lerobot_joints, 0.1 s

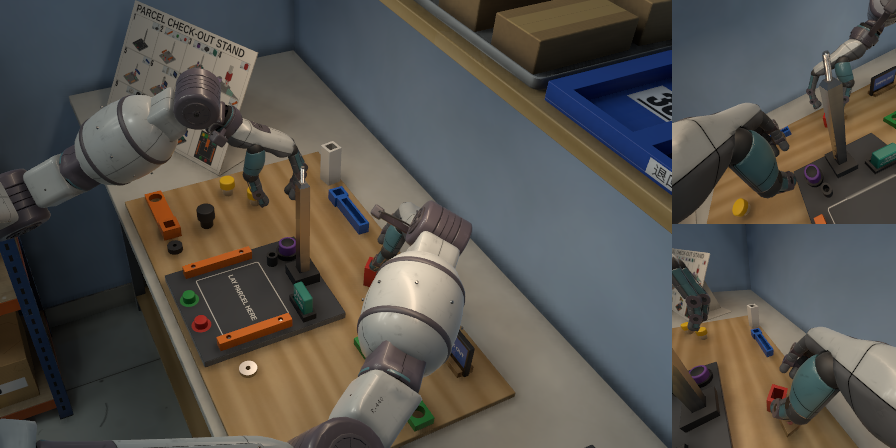R joints 87 11 -63 64 82 -57 4, 836 184 99, -29 34 -89, 72 69 3, 49, tips 21 23 153, 30 93 155, 6 93 154. L joints 45 46 -5 116 49 -85 26, 691 357 162, 4 -16 -99, -100 2 -4, 38, tips 21 -29 153, 30 -87 155, 6 -88 155. Torso joints 481. Base. Camera 268 -699 1057, 35 67 -65, 90 -44 3
{"right_j1.pos": 87.3, "right_j2.pos": 11.4, "right_j3.pos": -62.5, "right_j4.pos": 64.4, "right_j5.pos": 82.1, "right_j6.pos": -57.3, "right_j7.pos": 4.1, "right_grip.pos": 41, "right_thumb_x.pos": 21.4, "right_thumb_y.pos": 23.5, "right_thumb_z.pos": 153.0, "right_index_x.pos": 29.9, "right_index_y.pos": 92.5, "right_index_z.pos": 154.7, "right_middle_x.pos": 5.8, "right_middle_y.pos": 92.6, "right_middle_z.pos": 154.5, "left_j1.pos": 44.7, "left_j2.pos": 46.5, "left_j3.pos": -5.2, "left_j4.pos": 115.8, "left_j5.pos": 48.7, "left_j6.pos": -84.7, "left_j7.pos": 26.1, "left_grip.pos": 32, "left_thumb_x.pos": 21.0, "left_thumb_y.pos": -28.7, "left_thumb_z.pos": 153.2, "left_index_x.pos": 30.1, "left_index_y.pos": -87.5, "left_index_z.pos": 154.5, "left_middle_x.pos": 6.0, "left_middle_y.pos": -87.7, "left_middle_z.pos": 154.7, "t1.pos": 481.5, "forward.pos": 0.0, "left.pos": 0.0, "turn_left.pos": 0.0}

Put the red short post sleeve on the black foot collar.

{"right_j1.pos": 87.3, "right_j2.pos": 11.4, "right_j3.pos": -62.6, "right_j4.pos": 64.4, "right_j5.pos": 82.0, "right_j6.pos": -57.2, "right_j7.pos": 4.2, "right_grip.pos": 41, "right_thumb_x.pos": 21.6, "right_thumb_y.pos": 23.2, "right_thumb_z.pos": 153.0, "right_index_x.pos": 29.9, "right_index_y.pos": 92.3, "right_index_z.pos": 154.6, "right_middle_x.pos": 5.8, "right_middle_y.pos": 92.6, "right_middle_z.pos": 154.4, "left_j1.pos": 46.9, "left_j2.pos": 45.1, "left_j3.pos": -8.1, "left_j4.pos": 108.4, "left_j5.pos": 45.9, "left_j6.pos": -80.2, "left_j7.pos": 21.9, "left_grip.pos": 32, "left_thumb_x.pos": 21.2, "left_thumb_y.pos": -29.1, "left_thumb_z.pos": 153.2, "left_index_x.pos": 30.1, "left_index_y.pos": -86.9, "left_index_z.pos": 154.5, "left_middle_x.pos": 6.0, "left_middle_y.pos": -87.1, "left_middle_z.pos": 154.6, "t1.pos": 481.4, "forward.pos": -0.1, "left.pos": 0.0, "turn_left.pos": 0.0}
